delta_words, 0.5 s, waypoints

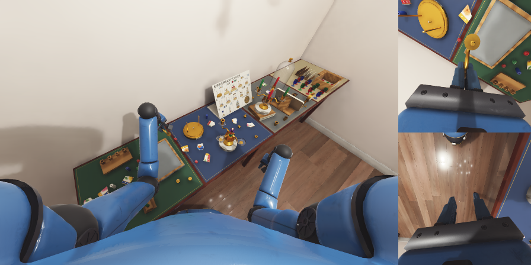R 404 796 295, 0 100 0, -76 0 65, 41. L -219 623 471, -1 96 30, -60 23 -76, 9. Base. Head -1 54. Camera 1681, 0 81 58, 100 0 0

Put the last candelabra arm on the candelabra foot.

R right 2 down 1 tipaway 0 L right 3 up 1 tipaway 0 close 9 B500441527 E500500
